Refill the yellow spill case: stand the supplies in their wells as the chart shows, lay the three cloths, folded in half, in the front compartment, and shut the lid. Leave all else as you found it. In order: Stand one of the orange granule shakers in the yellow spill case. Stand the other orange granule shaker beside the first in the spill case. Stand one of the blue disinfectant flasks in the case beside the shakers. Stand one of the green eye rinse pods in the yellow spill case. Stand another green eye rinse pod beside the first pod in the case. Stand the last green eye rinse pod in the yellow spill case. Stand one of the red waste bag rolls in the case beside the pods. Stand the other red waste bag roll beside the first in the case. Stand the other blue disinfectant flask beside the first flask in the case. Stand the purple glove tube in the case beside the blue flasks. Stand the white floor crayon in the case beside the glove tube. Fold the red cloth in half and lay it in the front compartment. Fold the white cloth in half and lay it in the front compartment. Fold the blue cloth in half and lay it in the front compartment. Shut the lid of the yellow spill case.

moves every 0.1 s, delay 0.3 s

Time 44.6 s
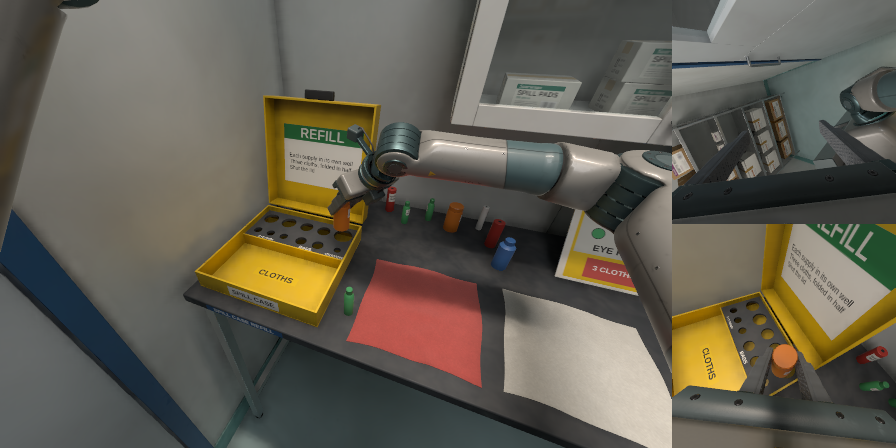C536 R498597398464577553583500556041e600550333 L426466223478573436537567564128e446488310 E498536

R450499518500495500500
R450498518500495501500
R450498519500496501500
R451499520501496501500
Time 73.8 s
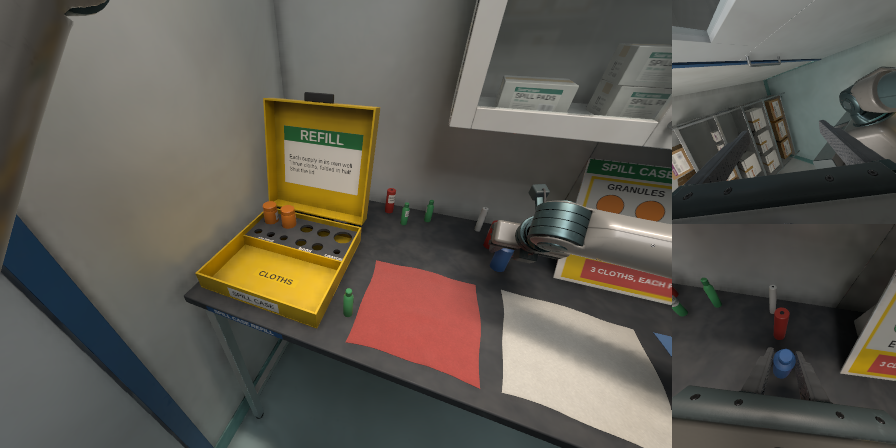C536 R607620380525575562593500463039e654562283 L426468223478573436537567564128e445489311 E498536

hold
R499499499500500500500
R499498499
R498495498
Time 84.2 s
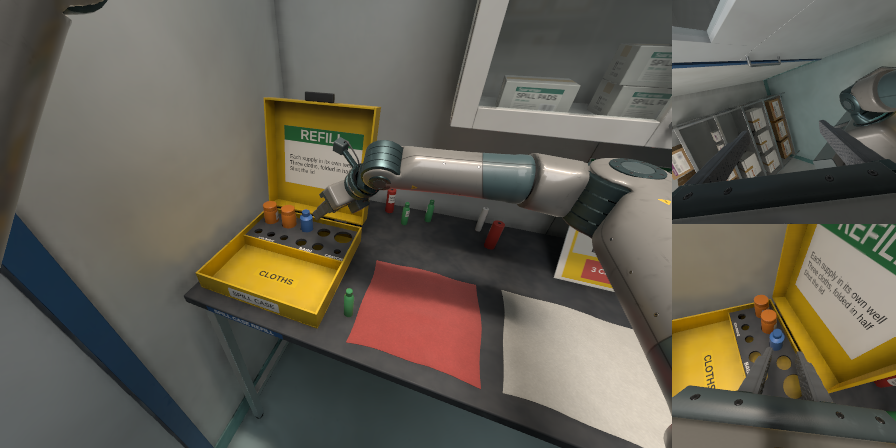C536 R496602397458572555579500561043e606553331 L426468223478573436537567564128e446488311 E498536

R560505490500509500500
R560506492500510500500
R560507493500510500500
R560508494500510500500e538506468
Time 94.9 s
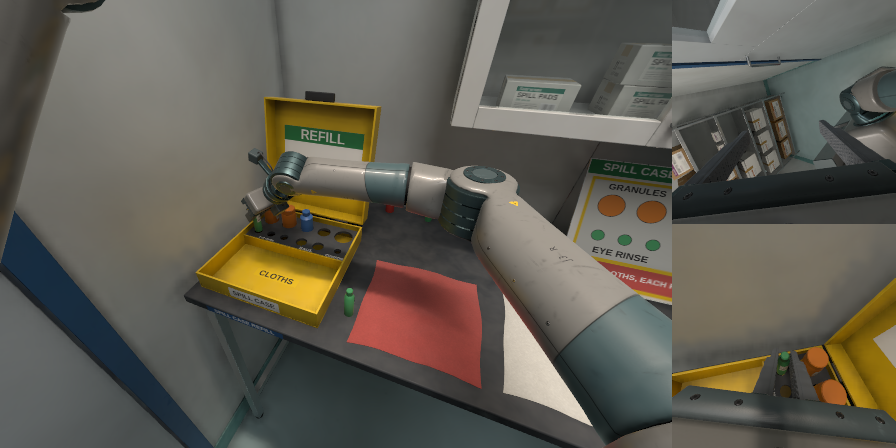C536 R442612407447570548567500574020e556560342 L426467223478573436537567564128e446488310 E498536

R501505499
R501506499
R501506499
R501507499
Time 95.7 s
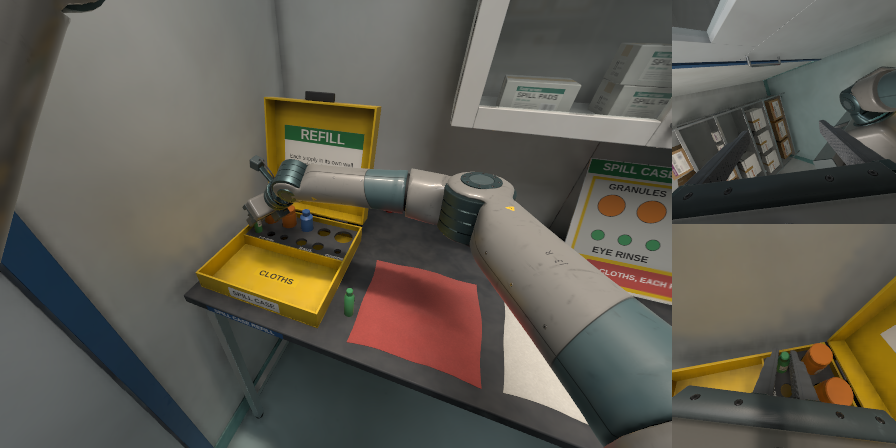C536 R442615407447570548567500575020e556563342 L426467223478573436537567564128e446488310 E498536

R501505499
R501504499
R501503499
R501502499
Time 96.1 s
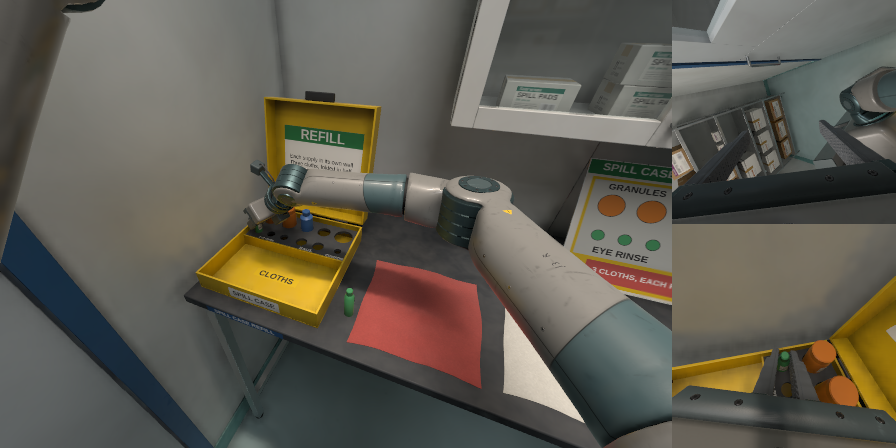C536 R442618407447570548567500575020e556565341 L426467223478573436537567564128e446488310 E498536

R500502499
hold
hold
R500499499
hold
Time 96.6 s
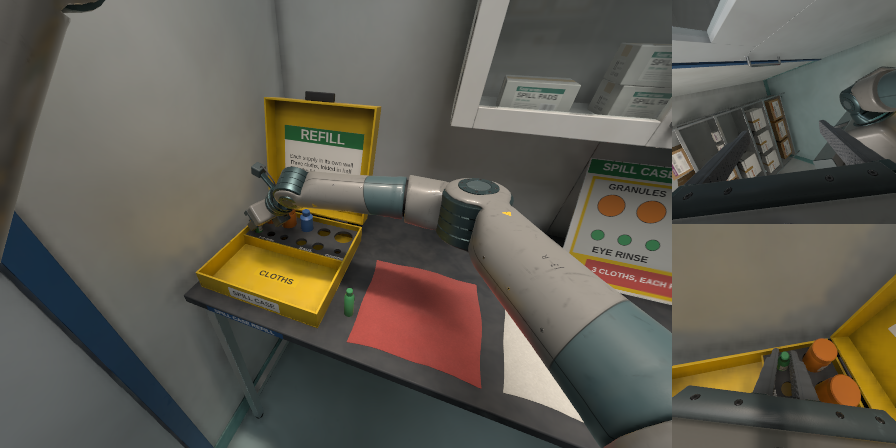C536 R442619408447570548567500574020e556565342 L426467223478574436537567564128e446488311 E498536

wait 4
R501499499500500500510
R501499499500500500508
hold
hold
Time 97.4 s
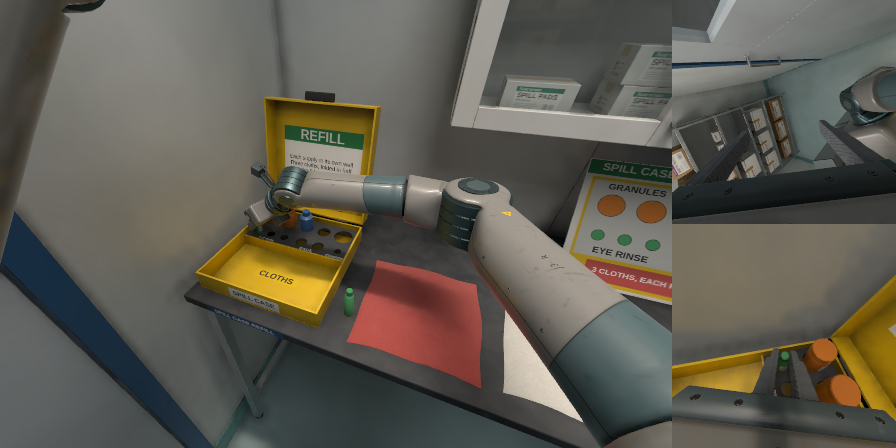C536 R442619408447570548567500574020e556565342 L426467223478573436537567564128e446488310 E498536

hold
hold
hold
R502495498
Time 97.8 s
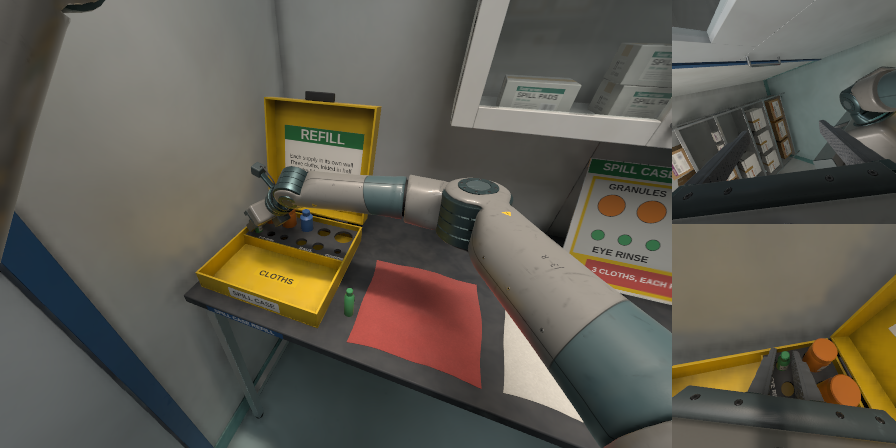C536 R442619407447570547567500574028e556565341 L426467223478573436537567564128e446488310 E498536

R503490496
R505483494
R508478492
R512474490
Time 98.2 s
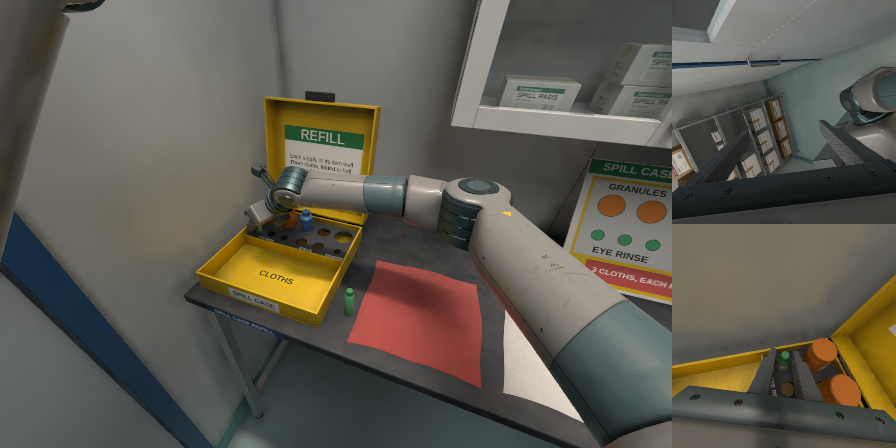C536 R442619407447570547567500574028e556565341 L426467223478573436537567564128e446488310 E498536

R517472488500501500503
R526474485500502500500
R536477482500503500505
R545482479500504500500
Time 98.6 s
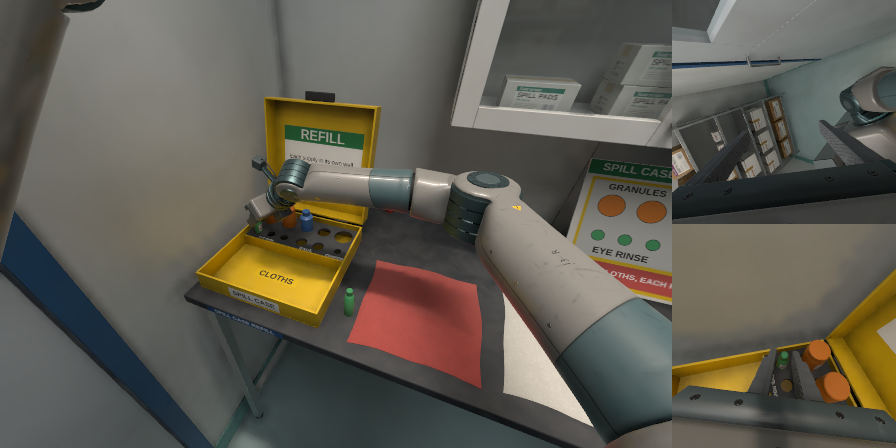C536 R445612405447570548567500574028e561560342 L426467223478573436537567564128e446488310 E498536

R551486478500504500503e550490494
R554488477500505500500e554491491
R556490477500505500503e554492489
R556491477500505500500e554495487
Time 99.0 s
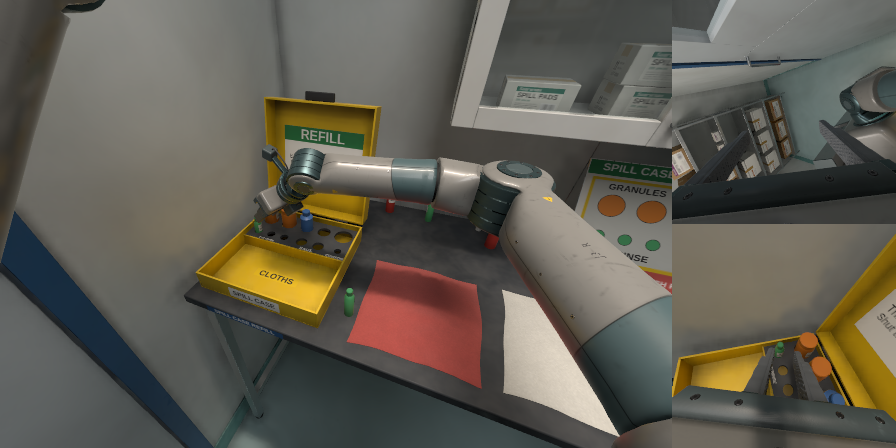C536 R456605400449570550569500572037e574557341 L426467223478573436537567564128e446488310 E498536

R556491477500505500500e553494485
R557492479500506500500
R557494481500507500500
R558497485500508500500
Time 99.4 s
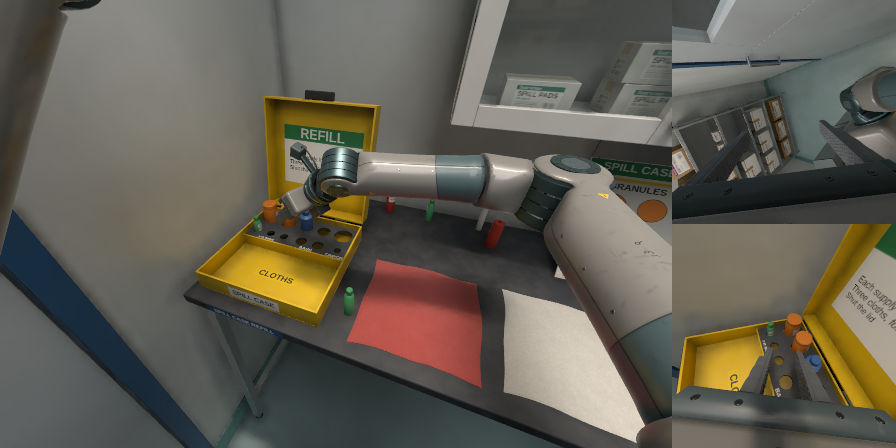C536 R471602394451569553573500569040e586554338 L426467223478573436537567564128e446488310 E498536

R559500490500510500503e547502479
R561504494501511500500e544506478
R561505496501512500500e545504476
R562506496501512500500
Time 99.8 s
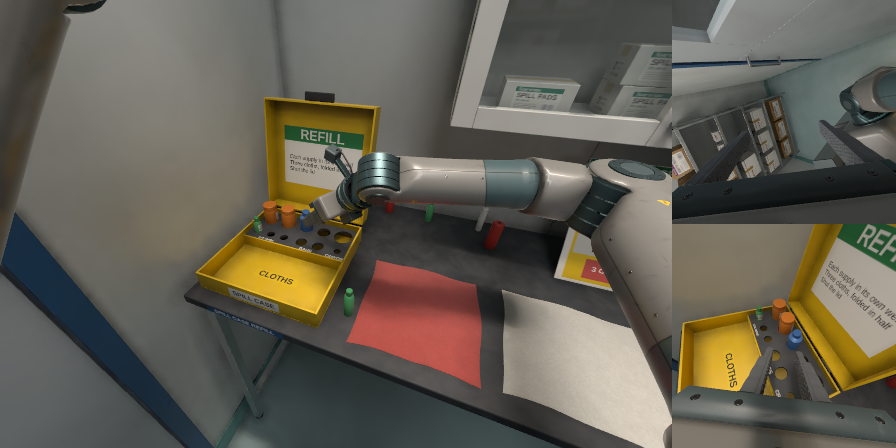C536 R491601388455569557578500562040e606554331 L426467223478573436537567564128e446488311 E498536

R562506496501512500500
R561505496501512501500
R561505497501512500500e539508471
R561506497500512500500e537506470
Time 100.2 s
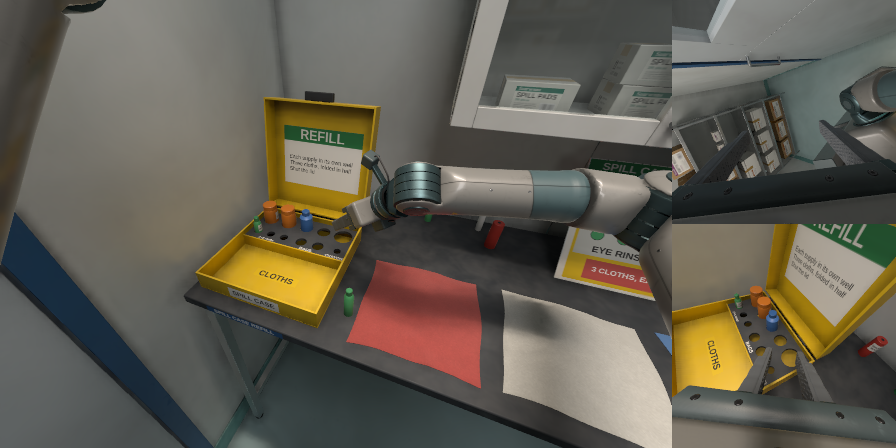C536 R510602387462568563585500552043e620556323 L426467223478573436537567564128e446488310 E498536

R561506498500512500500e535504469
R561507501500512500500e533505469
R559508506501512500500e529506471
R556510515501513500500e521507477
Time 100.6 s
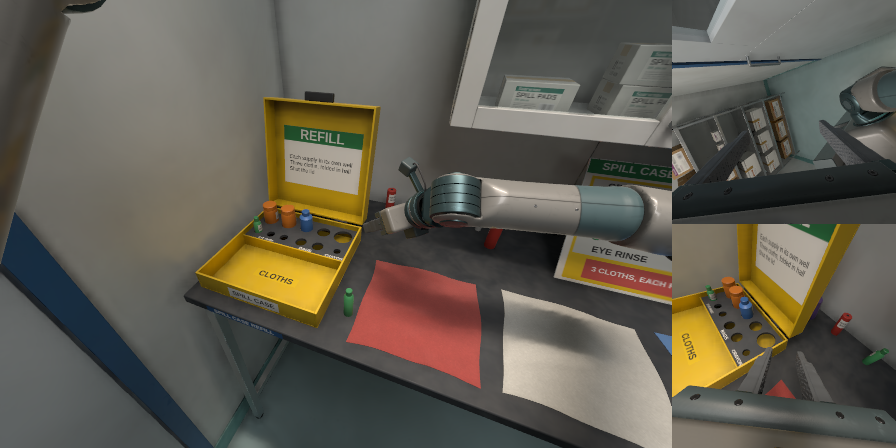C536 R529605386470567568591500541043e632559313 L426468223478573436537567564128e446489311 E498536

R553512522501513500500e516508482
R551513528500514500500e509507489
R550514532500514500500e507506492
R549514534500514500500
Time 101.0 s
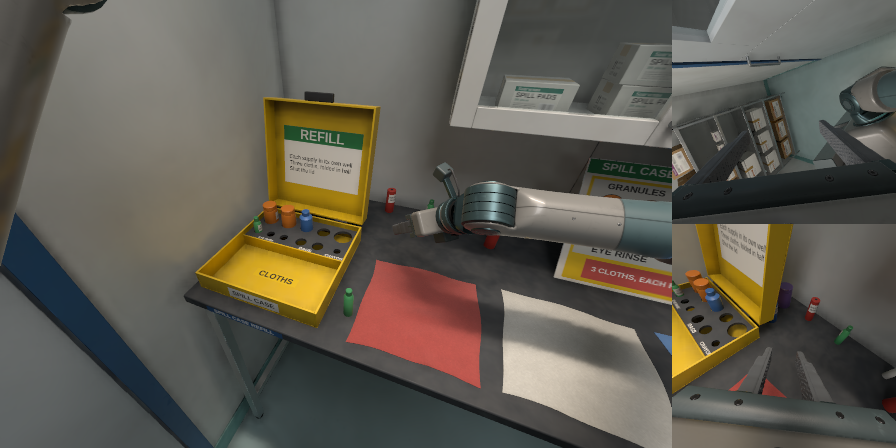C536 R548607388479567571596500528043e640560305 L426467223478573436537567564128e446488311 E498536

R547514535500513500500
R540513539500510499500
R531511543501507499500
R520510549501504499500
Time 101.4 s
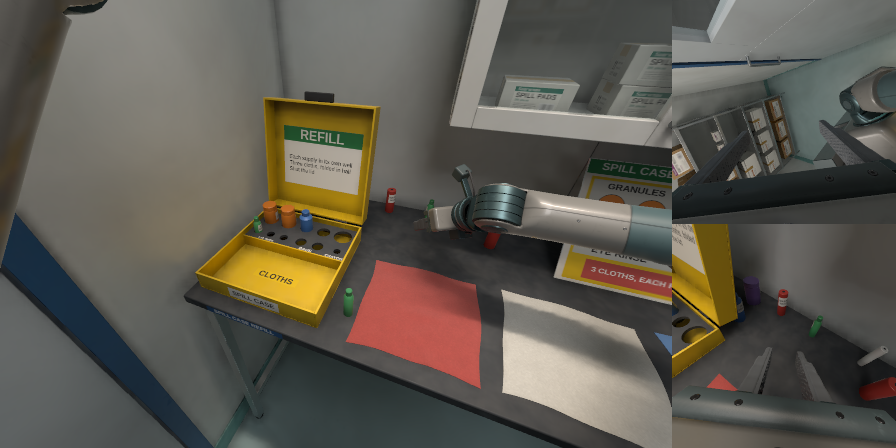C536 R564612399489567573599501514043e642562303 L426467223478573436537567564128e446488310 E498536

R513509551501503500500e480503522
R506508550
R503507545
R500505539
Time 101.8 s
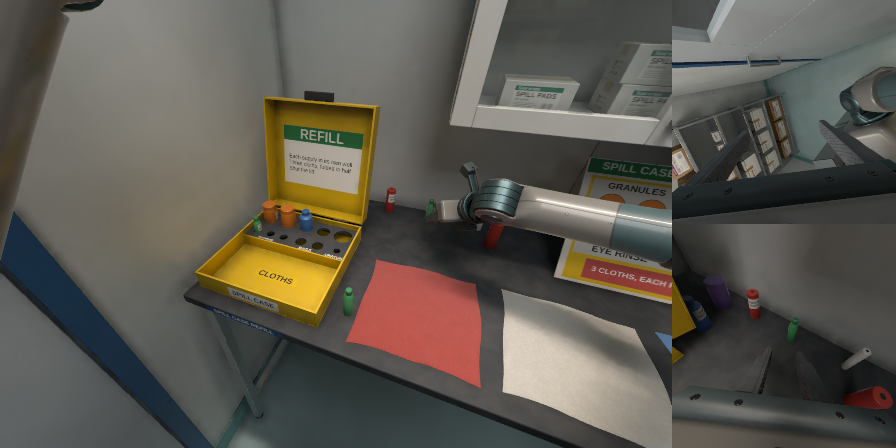C536 R573616413495567574600500506043e638564306 L426467223478573436537567564128e445488310 E498536

R499504532
R498502525
R498501518
R498500511
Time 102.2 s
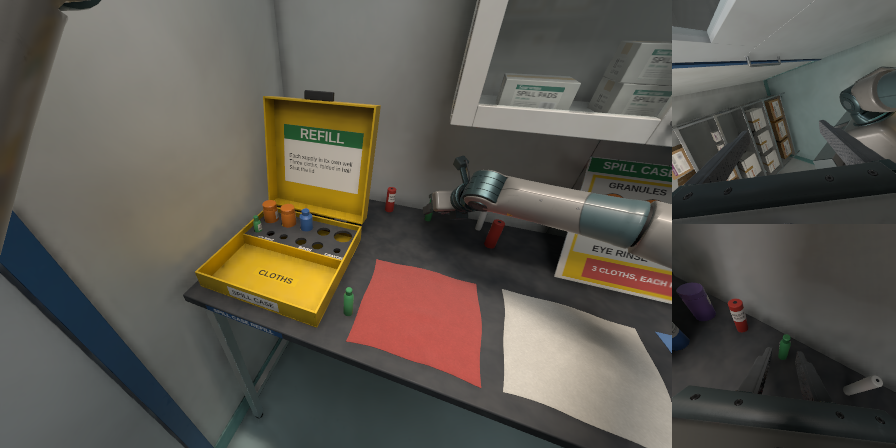C536 R575618427496567574600500505043e632565313 L426467223478573436537567564128e446488310 E498536

hold
hold
hold
hold
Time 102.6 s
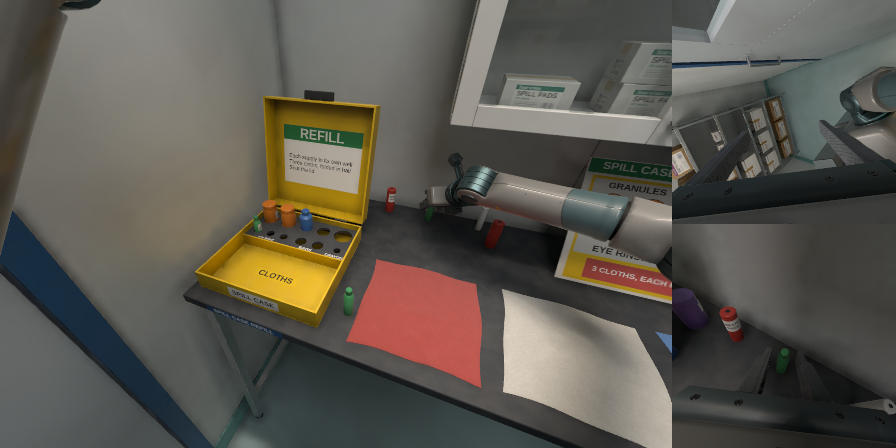C536 R575619433496567574600500505043e629565315 L426467223478573436537567564128e446488310 E498536

hold
hold
R497499499
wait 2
R498498499
hold
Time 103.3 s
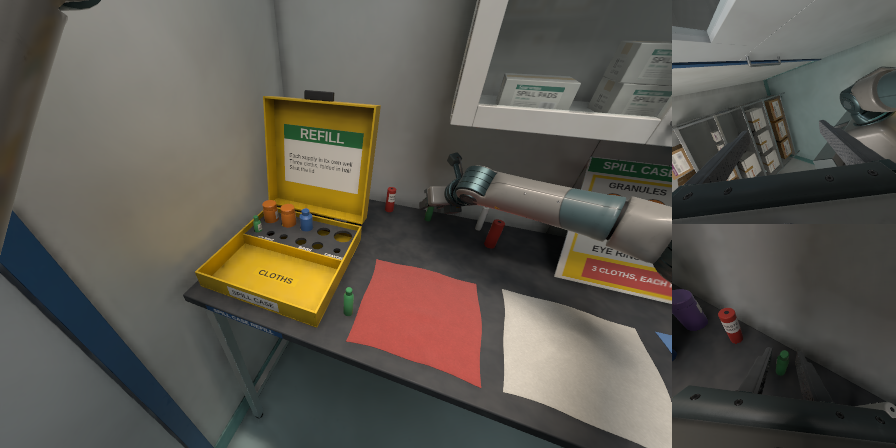C536 R575619433496567574600500505043e629565315 L426467223478573436537567564128e446488310 E498536

hold
R499498499500500500496
hold
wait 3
R499499499500500500496
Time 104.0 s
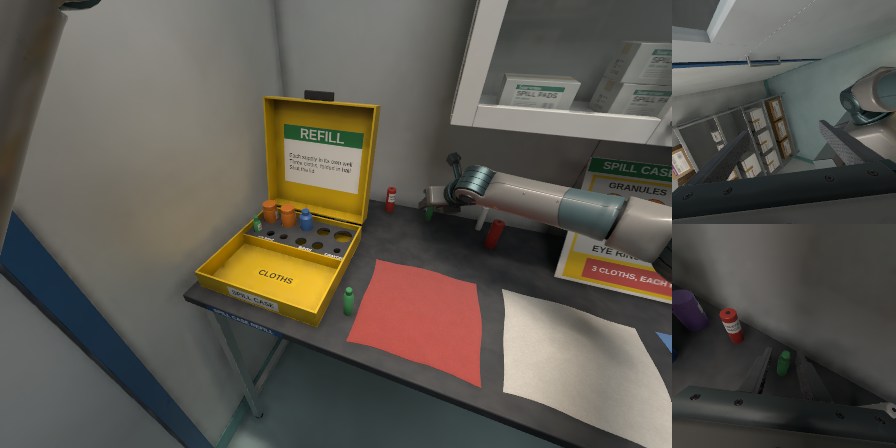C536 R574619433496567574600500505043e629565316 L426467223478573436537567564128e446488310 E498536

hold
R499499499500500500496
hold
R499498499500500499496
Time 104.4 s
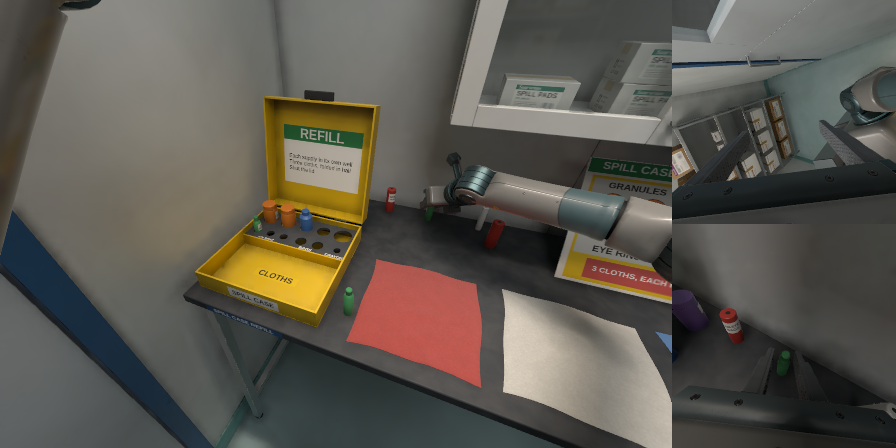C536 R574619433496567574600500505035e629565316 L426467223478573436537567564128e446488310 E498536

hold
R499498499500500500496
R499498499500500500500
R500499499500500500496
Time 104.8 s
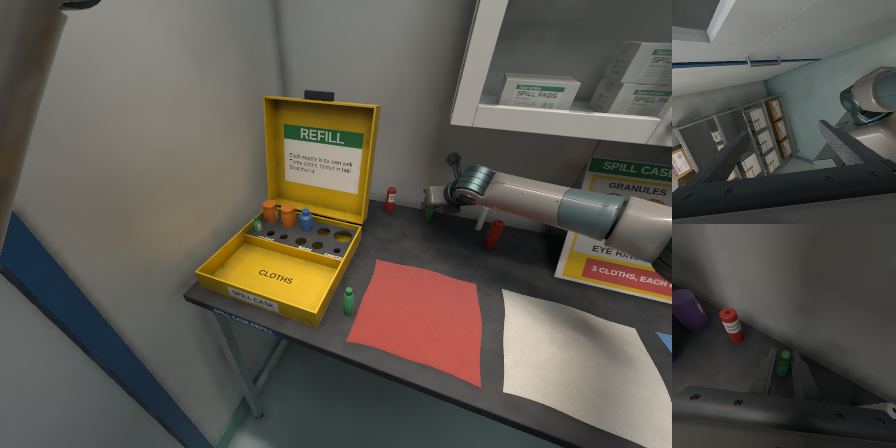C536 R574619433496567574600500505027e629565316 L426467223478573436537567564128e446488310 E498536

hold
R500499499500500500496
hold
hold
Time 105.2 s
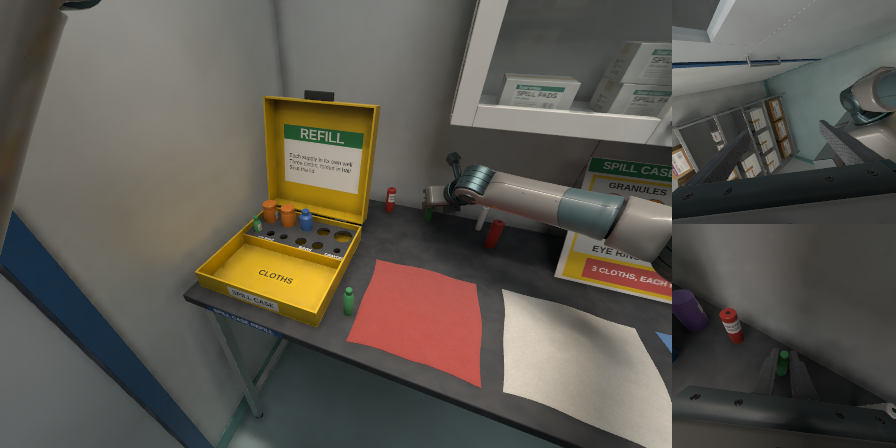C536 R574619433496567574600500505021e629565316 L426467223478573436537567564128e446488310 E498536

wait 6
R500496496
R499493494
R497488489501499499500
R495484485501498499500
R492484479501496499500e511491490
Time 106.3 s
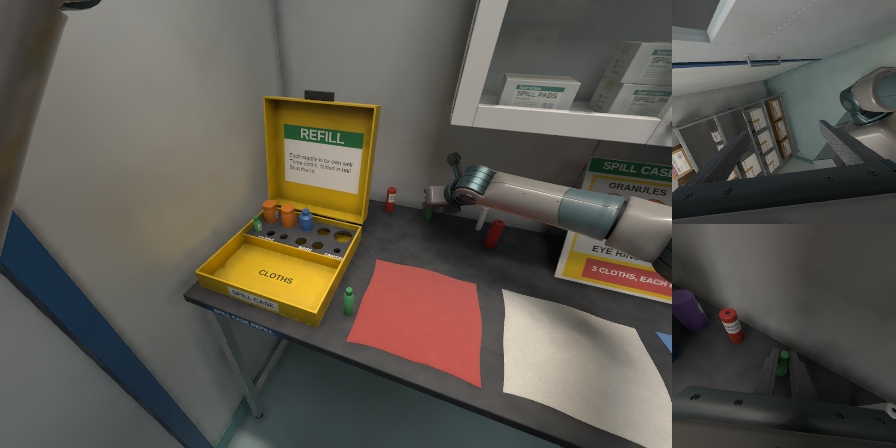C536 R575619433496567574600500505020e629565315 L426467223478573436537567564128e446488310 E498536

R487486472500494500500
R481489465500492500500
R476492458499490500500
R473493454500488500500
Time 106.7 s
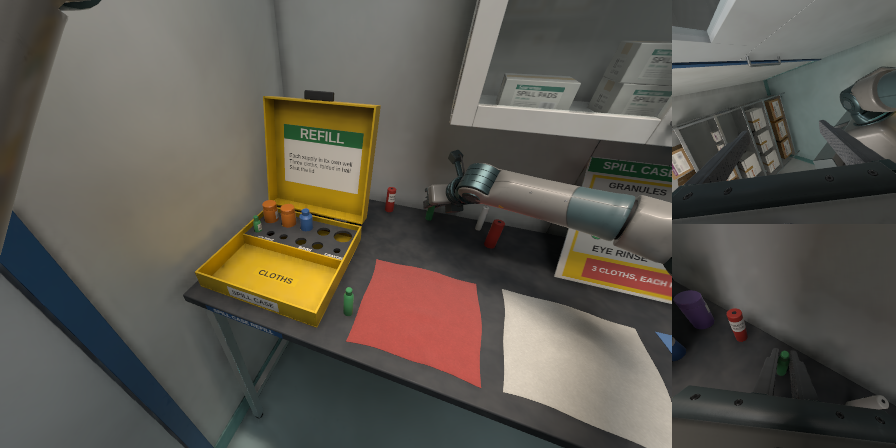C536 R573616428495566575600499508020e632563313 L426467223478573436537567564128e446488311 E498536

R471493452500488500500e516496484
R470494451500487500500
R469494451499487500500
R467493454499487500500
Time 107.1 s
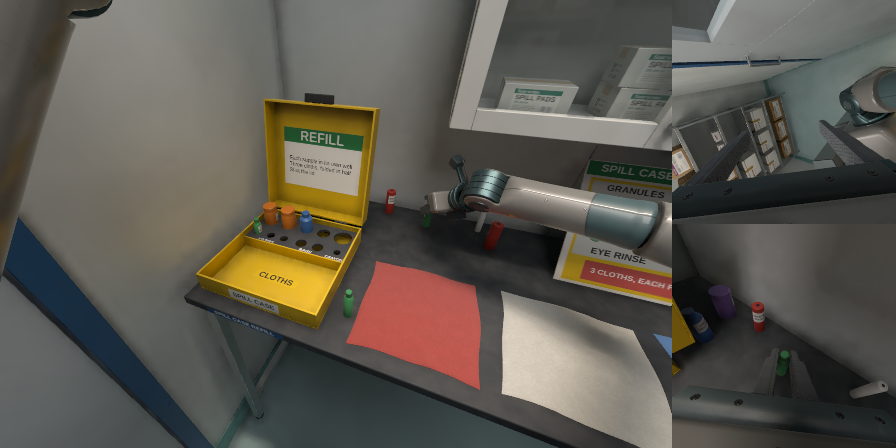C536 R567615418488566574599499516020e636564309 L426468223478573436537567564128e446489311 E498536

R464491457499487500500
R459488464500488500500e499494502
R455486469500488500500e493492508
R452484472500488500500e488492513
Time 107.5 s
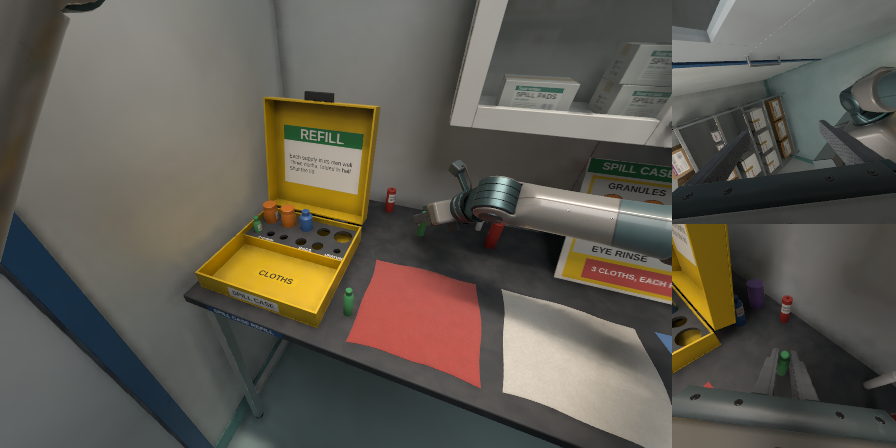C536 R557611401477566571595499531020e641561304 L426467223478573436537567564128e446488310 E498536

R450483474500488500500e485491516
R450483474499488500500e484491517
R450483475500488500500e482490518
R451483475500488500500
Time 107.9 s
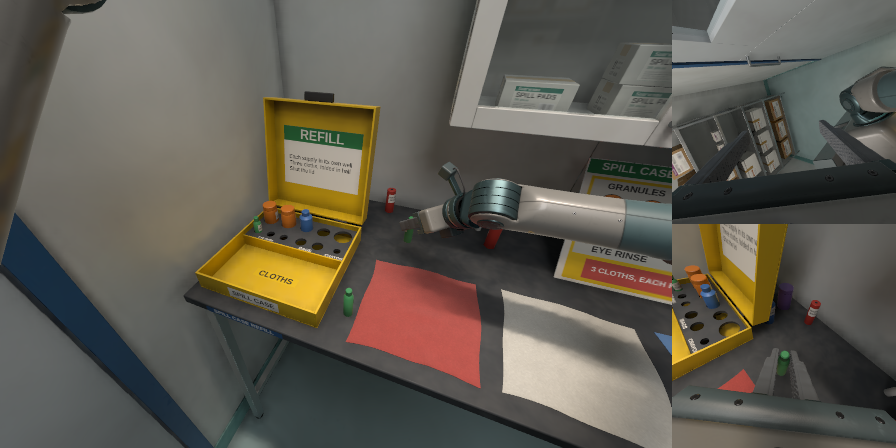C536 R543608392468566568590499543020e638559307 L426467223478573436537567564128e446488311 E498536

R450484477500488500500
R450485483500489500500
R449489490500490500500e471493525
R448493499500491500500e465496528
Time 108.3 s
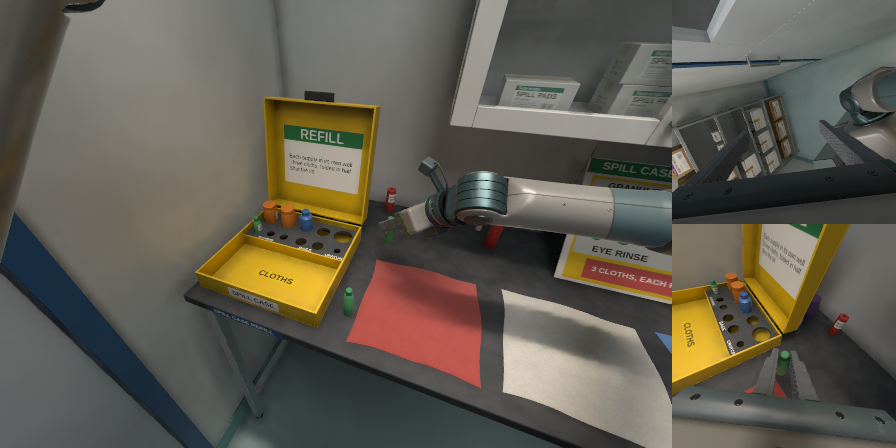C536 R528602384460567563584499554020e633555312 L426467223478573436537567564128e446488310 E498536

R447496507500493501500e461495529
R447499513500494501500
R447500516500494501500
R448500517500494500500
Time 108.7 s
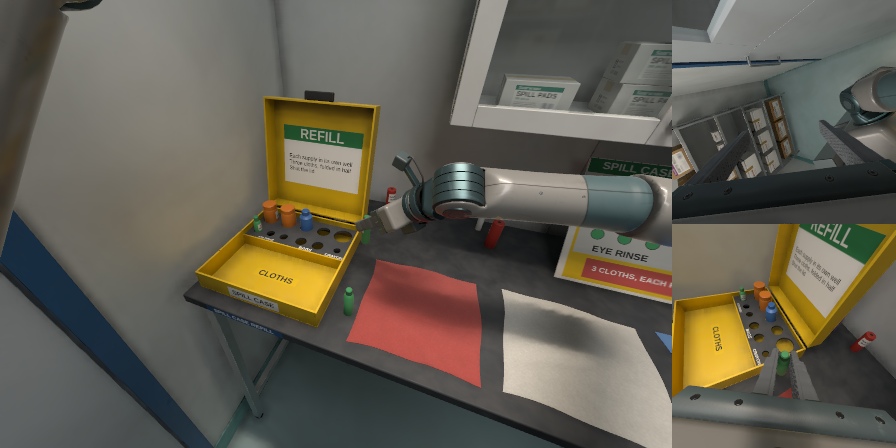C536 R514599381454567559578499562020e626554318 L426467223478573436537567564128e446488310 E498536

R448500516500495500500
R448500516501495500500e454499523
R448500517501495500500
R448500517501495500500
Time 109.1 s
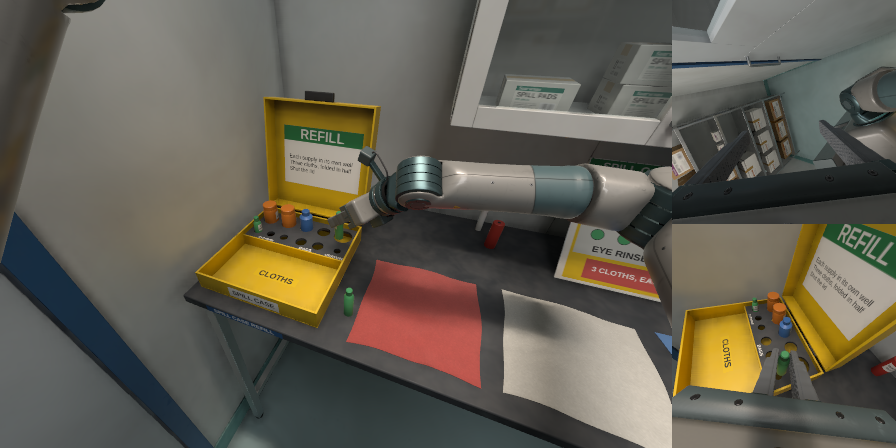C536 R496600387450567554573500568020e610554329 L426467223478573436537567564128e446488310 E498536

R447500517500495500500
R448501517501496500500
R448502518501497501500
R450503518501498501500e449505513
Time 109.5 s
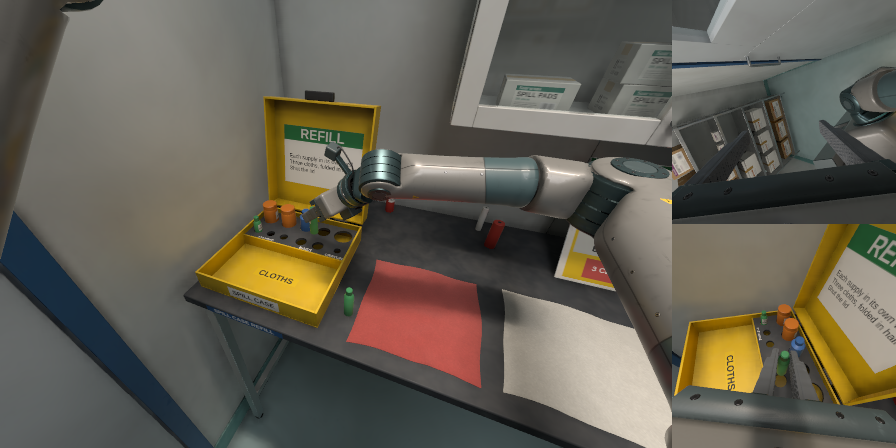C536 R480600392447567552570500572020e595553335 L426467223478573436537567564128e446488310 E498536

R452505518e449504511
R458508516
R466512513
R477515509
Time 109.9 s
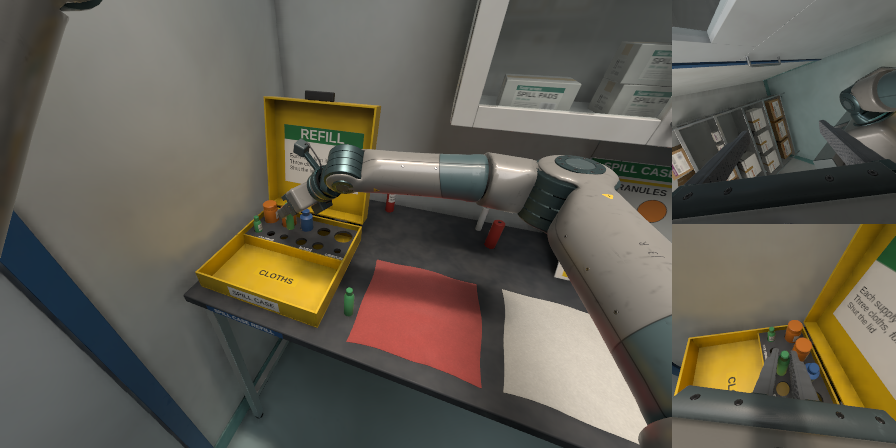C536 R465601398445567550567500574020e584555339 L426467223478573436537567564128e446488310 E498536

R487517505500500500500
R493517502
R497514500
R499509499
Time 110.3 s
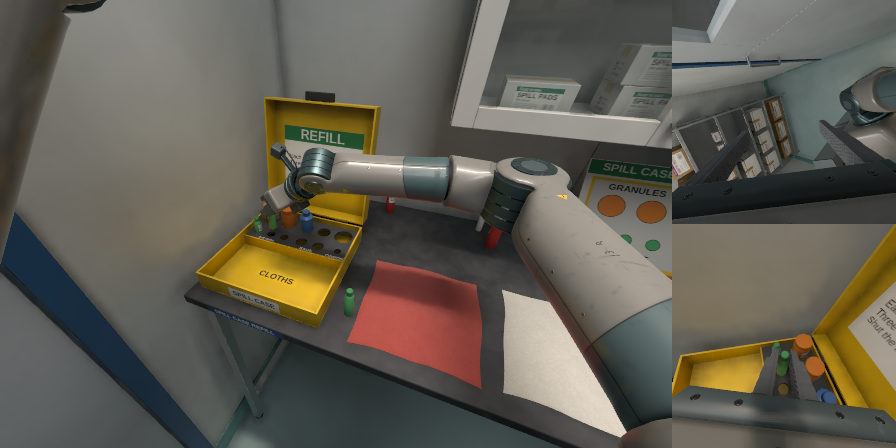C536 R453606403445567550567500574020e570558341 L426467223478573436537567564128e446488310 E498536

hold
hold
hold
hold
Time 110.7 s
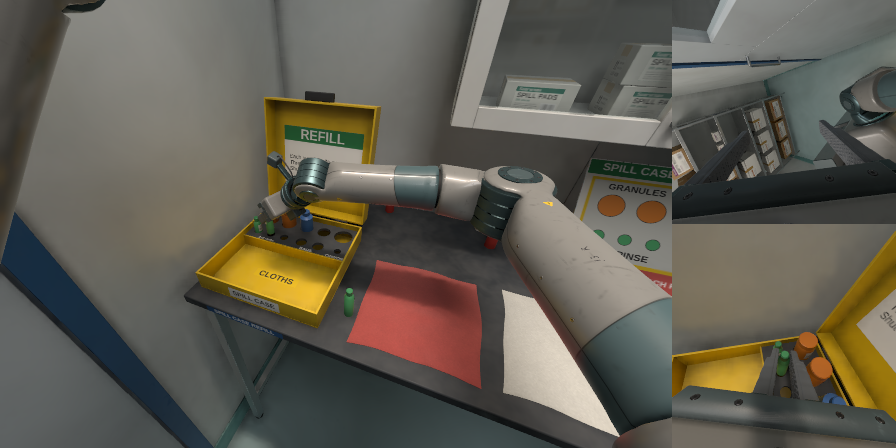C536 R452610403445567550567500574020e569560341 L426467223478573436537567564128e446488310 E498536

hold
hold
R501499499
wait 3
R500499500
R499500500
hold
R499501499
R500502499
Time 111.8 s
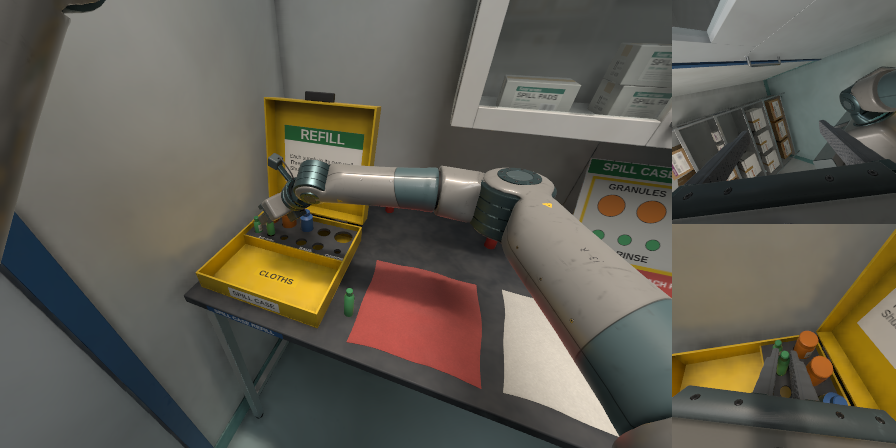C536 R452610403445567550567500574020e569561341 L426467223478573436537567564128e446488310 E498536

R500504499
R501504499
R500505499
R500505499
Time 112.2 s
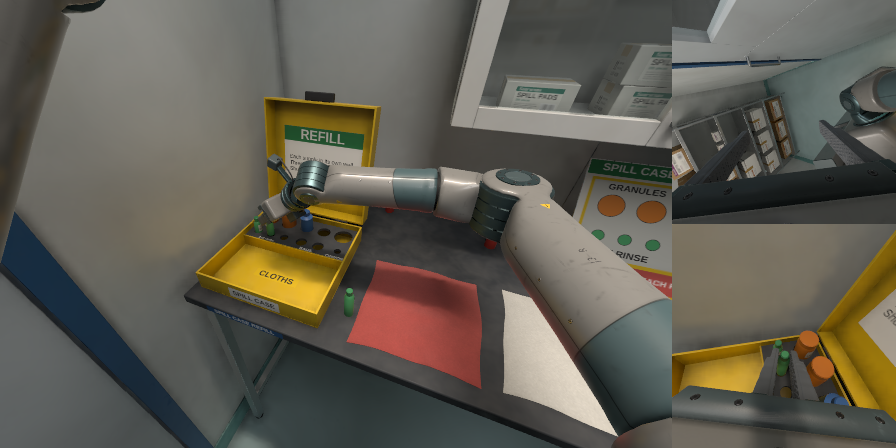C536 R452611404445567550567500574020e569561341 L426467223478573436537567564128e446488310 E498536

R500506499
R500507499
R501507499
R501507499
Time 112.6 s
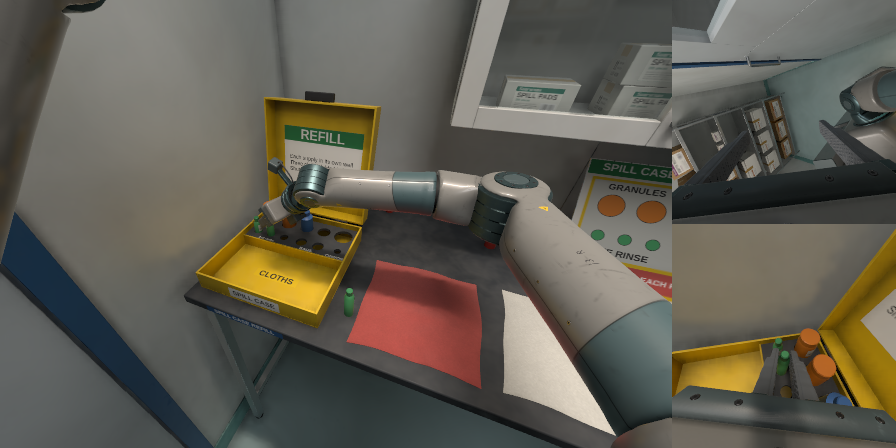C536 R452613404445567550567500574020e569562341 L426467223478573436537567564128e446488310 E498536

R501507499
R500507499
R500506499
R500505499
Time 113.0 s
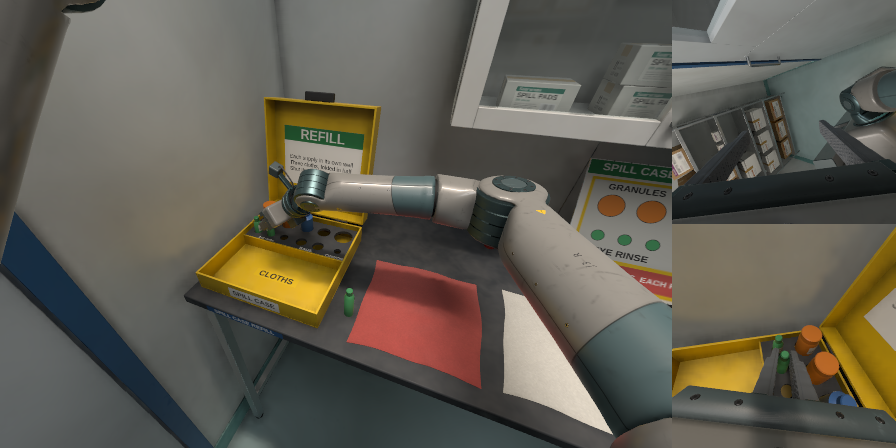C536 R452616404445567550567500574020e569564341 L426467223478573436537567564128e446488310 E498536

R500504499
R500503499
R500502499
R500502499
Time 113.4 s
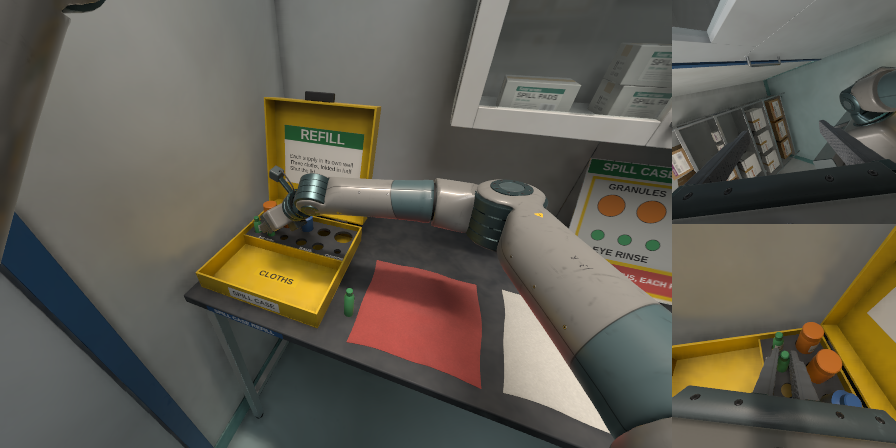C536 R452618404445567550567500574020e569566341 L426467223478573436537567564128e446488310 E498536

hold
R500499499
hold
hold
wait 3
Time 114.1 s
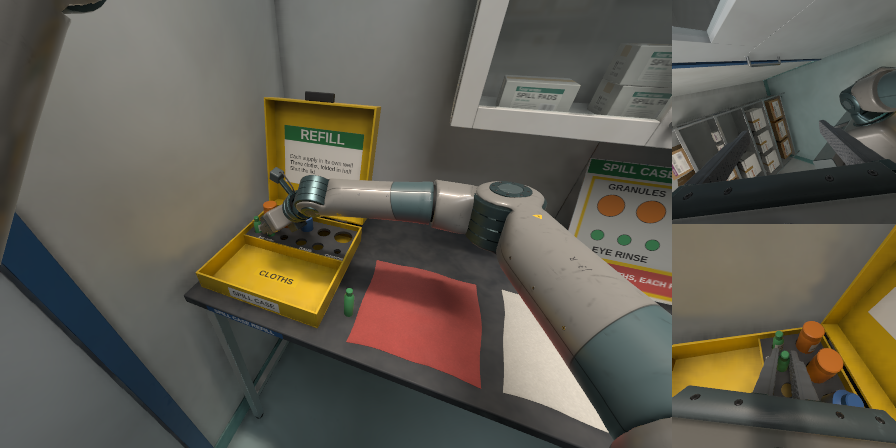C536 R452618404445567550567500574020e569566341 L426467223478573436537567564128e446488310 E498536

R500499499500500500510
R501499498500500500508
hold
hold
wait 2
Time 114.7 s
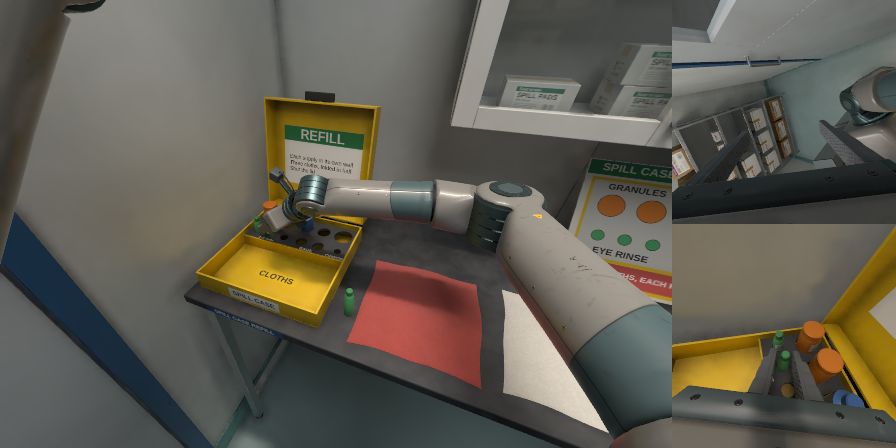C536 R452618404445567550567500574028e569566341 L426467223478573436537567564128e446488310 E498536

R501495498
R503491497
R505484495
R508480493
R511475489
R514473486500500499504
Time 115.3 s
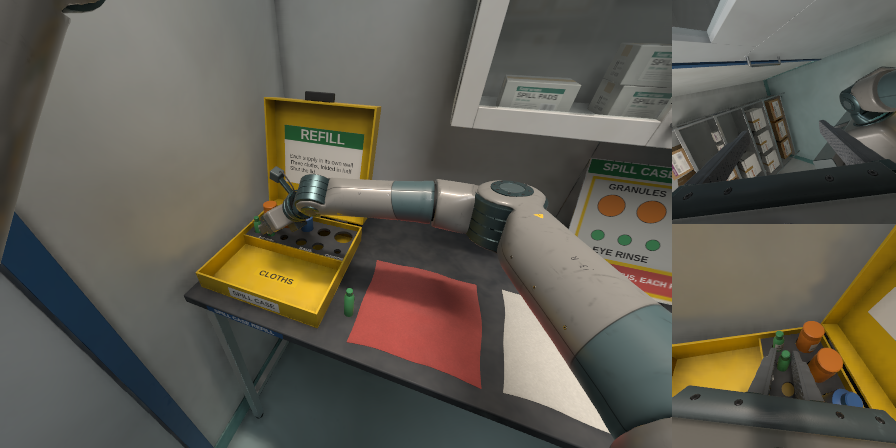C536 R452617403445567550567500574028e570565341 L426467223478573436537567564128e446488310 E498536

R520474479499499498500
R527477474497499497506
R534481467496499495500e531476494
R538486463495499494504
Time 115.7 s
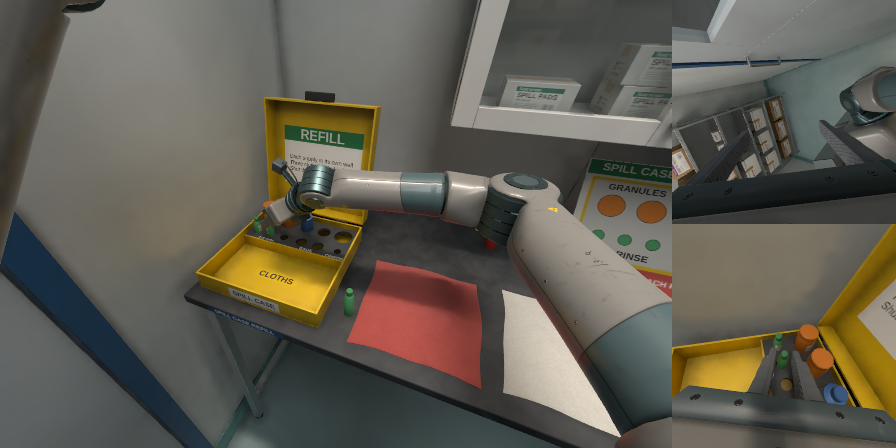C536 R455610400445567550567500574032e575561341 L426467223478573436537567564128e446488310 E498536

R540488460494498494500
R541490459494498494504
R542491458494498494500
R541493457494498494500
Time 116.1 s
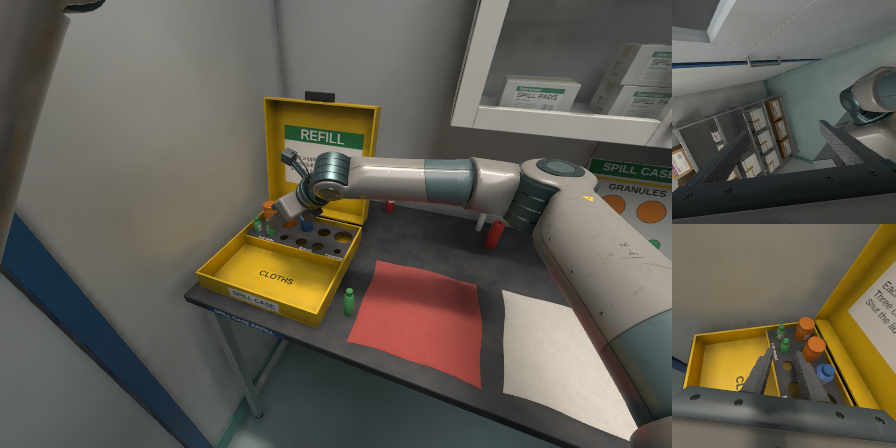C536 R464605392447571547566499575039e582555339 L426467223478573436537567564128e446488310 E498536

R540496456495499494500e532484487
R538500455495499494500
R538503454495499494500
R537505454495499495500
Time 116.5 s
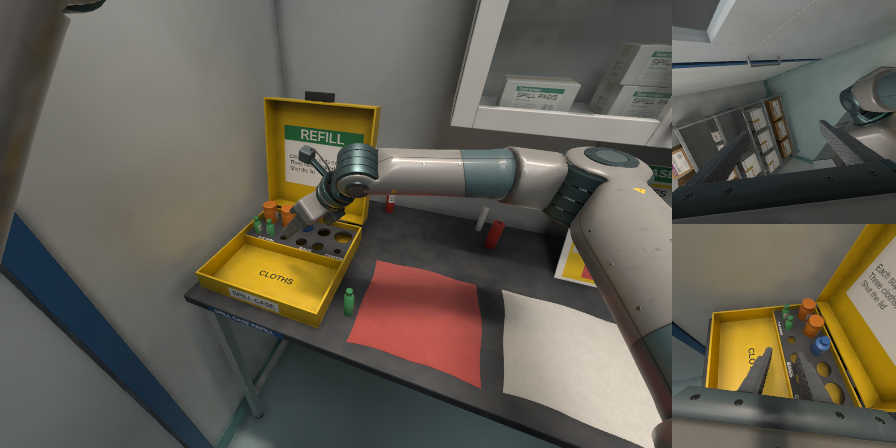C536 R477602379451576542565500576043e593550336 L426467223478573436537567564128e446488310 E498536

R537507454496500495500
R536507454496500495500e527496486
R535507453496500495500e526495486
R534508455496500495500e527494485
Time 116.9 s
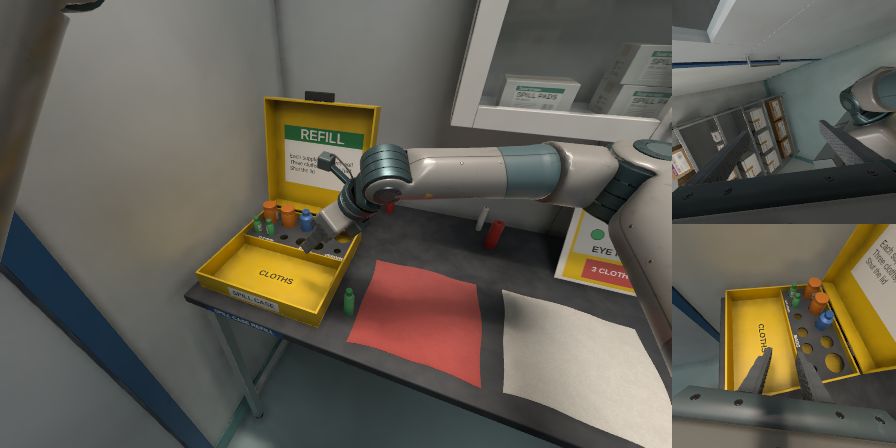C536 R490602364455581537564500577043e606546330 L426467223478573436537567564128e446488310 E498536

R530513460496500496500
R524518467497500497500
R515524478
R507529488
